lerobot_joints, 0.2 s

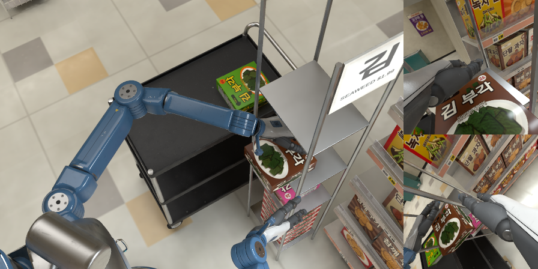R joints 95 53 -83 129 -118 61 -16, 692 -42 1179, 33 88 -33, 63 -47 -62, 66, tips 98 125 123, 48 204 137, 8 221 141, -33 210 133, -70 175 117. L joints 88 40 -80 94 61 -57 57, 890 95 1084, 14 -27 -95, -98 13 -18, 45, tips 97 -124 123, 45 -184 155, 8 -197 164, -29 -183 158, -64 -154 138. Torso joints 338. Camera 308 -475 2728, 18 43 -88, 87 -49 -6
{"right_j1.pos": 95.2, "right_j2.pos": 53.3, "right_j3.pos": -82.8, "right_j4.pos": 129.1, "right_j5.pos": -118.1, "right_j6.pos": 61.1, "right_j7.pos": -16.4, "right_grip.pos": 49, "right_thumb_x.pos": 97.5, "right_thumb_y.pos": 125.0, "right_thumb_z.pos": 123.2, "right_index_x.pos": 47.9, "right_index_y.pos": 203.7, "right_index_z.pos": 137.3, "right_middle_x.pos": 7.8, "right_middle_y.pos": 221.5, "right_middle_z.pos": 140.9, "right_ring_x.pos": -32.8, "right_ring_y.pos": 210.1, "right_ring_z.pos": 132.6, "right_little_x.pos": -69.8, "right_little_y.pos": 175.4, "right_little_z.pos": 116.6, "left_j1.pos": 88.2, "left_j2.pos": 39.5, "left_j3.pos": -80.4, "left_j4.pos": 94.0, "left_j5.pos": 60.9, "left_j6.pos": -57.0, "left_j7.pos": 57.2, "left_grip.pos": 33, "left_thumb_x.pos": 97.4, "left_thumb_y.pos": -124.5, "left_thumb_z.pos": 122.5, "left_index_x.pos": 45.4, "left_index_y.pos": -184.1, "left_index_z.pos": 155.3, "left_middle_x.pos": 8.0, "left_middle_y.pos": -197.4, "left_middle_z.pos": 164.0, "left_ring_x.pos": -29.0, "left_ring_y.pos": -182.7, "left_ring_z.pos": 158.5, "left_little_x.pos": -64.4, "left_little_y.pos": -154.1, "left_little_z.pos": 137.7, "t1.pos": 338.2}

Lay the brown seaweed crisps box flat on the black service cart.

{"right_j1.pos": 95.6, "right_j2.pos": 53.3, "right_j3.pos": -83.3, "right_j4.pos": 129.1, "right_j5.pos": -118.2, "right_j6.pos": 60.8, "right_j7.pos": -16.2, "right_grip.pos": 49, "right_thumb_x.pos": 97.5, "right_thumb_y.pos": 125.0, "right_thumb_z.pos": 123.3, "right_index_x.pos": 48.3, "right_index_y.pos": 207.2, "right_index_z.pos": 131.6, "right_middle_x.pos": 7.8, "right_middle_y.pos": 222.7, "right_middle_z.pos": 138.7, "right_ring_x.pos": -32.8, "right_ring_y.pos": 210.4, "right_ring_z.pos": 132.8, "right_little_x.pos": -69.8, "right_little_y.pos": 175.4, "right_little_z.pos": 116.5, "left_j1.pos": 87.8, "left_j2.pos": 40.3, "left_j3.pos": -78.2, "left_j4.pos": 96.1, "left_j5.pos": 60.4, "left_j6.pos": -59.4, "left_j7.pos": 67.7, "left_grip.pos": 44, "left_thumb_x.pos": 97.6, "left_thumb_y.pos": -124.4, "left_thumb_z.pos": 122.5, "left_index_x.pos": 47.8, "left_index_y.pos": -199.9, "left_index_z.pos": 141.4, "left_middle_x.pos": 8.0, "left_middle_y.pos": -215.1, "left_middle_z.pos": 148.6, "left_ring_x.pos": -31.5, "left_ring_y.pos": -201.2, "left_ring_z.pos": 142.9, "left_little_x.pos": -68.5, "left_little_y.pos": -168.8, "left_little_z.pos": 124.1, "t1.pos": 339.7}
